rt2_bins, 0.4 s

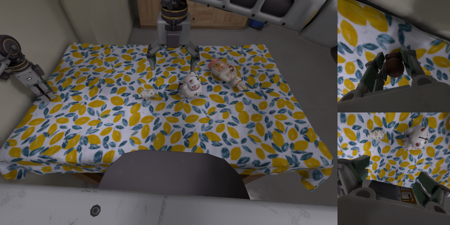R 507 18 249, 0 0 -100, 0 -100 0, 112. L 536 587 47, 0 -1 -100, 77 64 0, 42. Camera 98 7 575, 57 3 -82, 6 -100 0

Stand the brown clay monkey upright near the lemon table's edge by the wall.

0 128 128 128 128 128 128 0 137 129 110 128 128 128 166
